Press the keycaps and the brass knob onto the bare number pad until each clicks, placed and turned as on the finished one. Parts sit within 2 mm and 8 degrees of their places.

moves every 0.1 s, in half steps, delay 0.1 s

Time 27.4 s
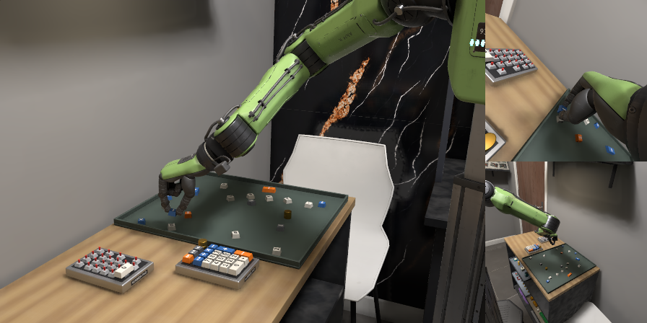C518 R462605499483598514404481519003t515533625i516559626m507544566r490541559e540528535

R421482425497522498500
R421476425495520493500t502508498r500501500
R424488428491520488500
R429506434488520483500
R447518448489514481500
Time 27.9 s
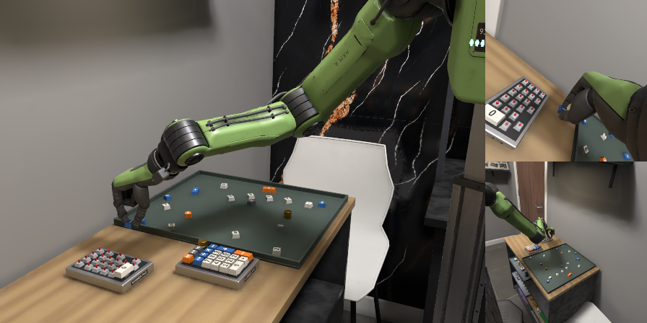C518 R442602479491599511409487539003t515533625i516559626m507544566r490542559e532553506

R468522467493510487500
R488520486495504493500
R498514499
R500506503
hold
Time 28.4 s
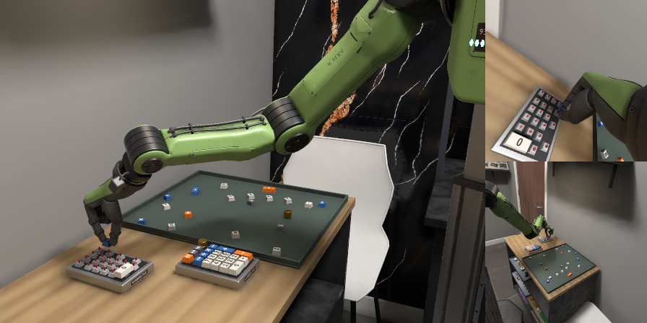C518 R435607471502600506412499547003t515533625i516559626m507544566r490542559e523555489

R500500500
hold
R500500500
R500504500501496498500
R500506497504492498500
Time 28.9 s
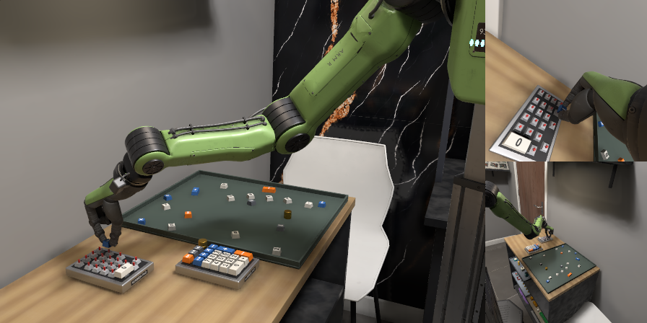C518 R435608471502600505412499547003t515533625i516559626m507544566r490542559e523555490

R500508497
R500508497501498498500
R501506498
R500502500500500500500
hold
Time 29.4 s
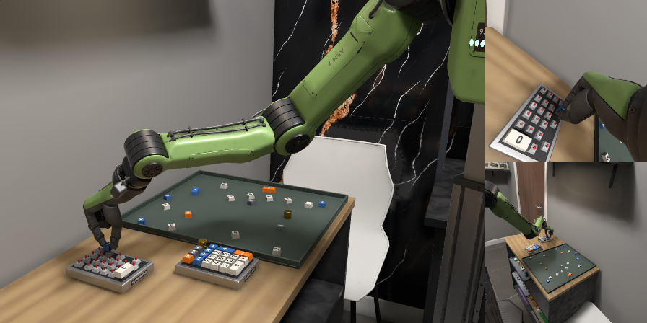C518 R435610471503600507410500543003t515533625i516559626m507544566r490542559e523555489

hold
Rt501506498i501494498
Rt500502500i500498500
Rt500499500i500501500
Rt500498500i500502500
Rt500497500i500503500
Rt500496500i499504500
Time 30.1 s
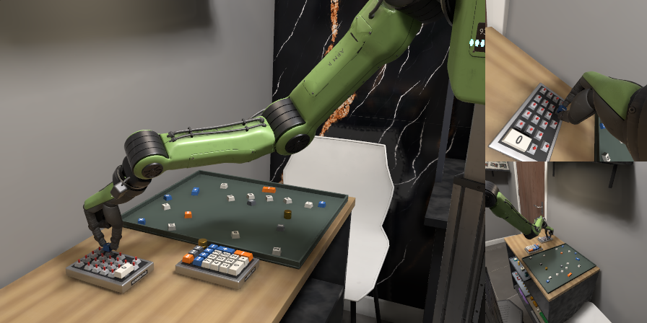C518 R435610471503600507410500543006t515532625i516560626m507544566r490542559e523555489

Ri499505499m500500502r500499503
Rt500499499m500501504r500499505
Ri500502499r500499505
Rm499501503r500499504
Rm499500502
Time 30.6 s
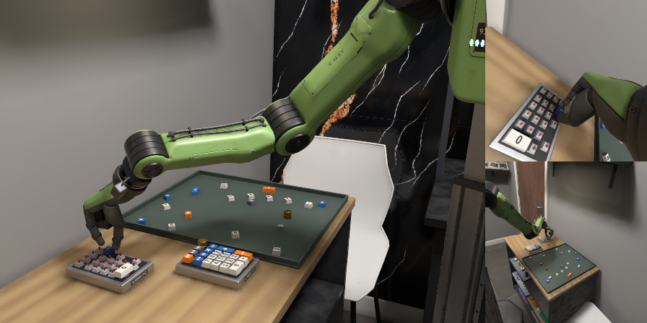C518 R435610471503600507410500543012t515529624i515565625m507544570r490541564e523555489

Ri500499500m500500502
Rm500500502
R501496498m500500502
R501492498
R500492500m500499501
Rm500499501
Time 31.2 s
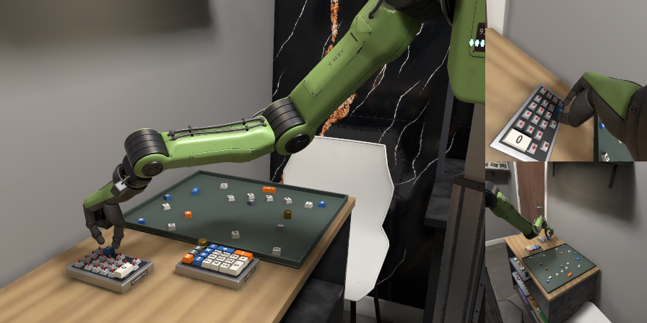C518 R435609471503600507410500543011t515529624i515565625m506544573r490540566e523555489

hold
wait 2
R507498495501506493500
R512496491502510484500
R516496490504508478500
R516498490506504479500
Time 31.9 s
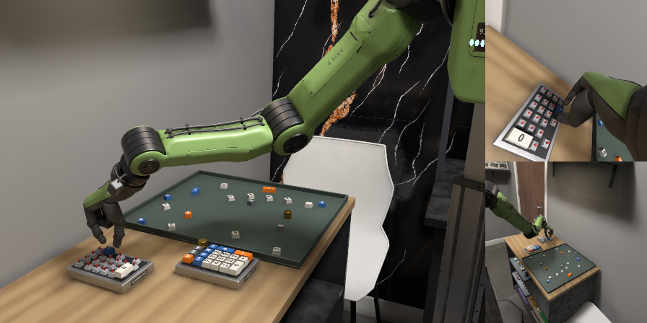C518 R436608470508599508412504547011t515529624i515565625m506543574r490540566e522554487

R509500495503502487500
R504500498
hold
hold
R500500500
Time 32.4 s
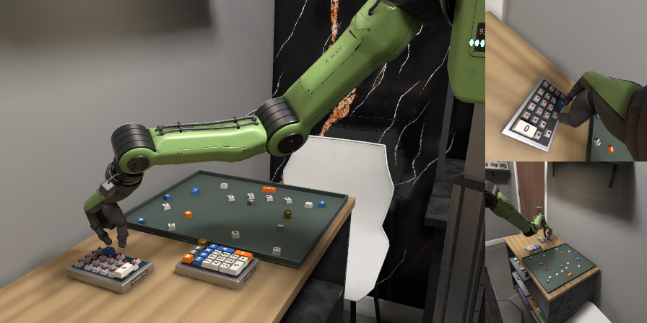C518 R439608469518598510413511549011t515529624i515565625m506543574r490540566e520554483

hold
hold
R499500502
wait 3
R500504500
R500512500e500512500
R501516498e500520500
